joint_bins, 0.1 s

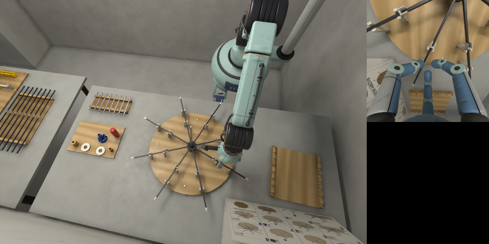R joints 3 29 89 -2 52 -154, 518 -42 112, -2 -4 -100, -88 47 0, 18, tips 0 -17 146, 15 9 146, -15 9 146. Torso joints 203. Base. Camera 795 -116 929, -46 -14 -88, -19 98 -5

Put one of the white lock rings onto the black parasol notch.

129 126 126 129 132 158 32 128 128 128 128 128 128 128 128 128 128 128 128 128
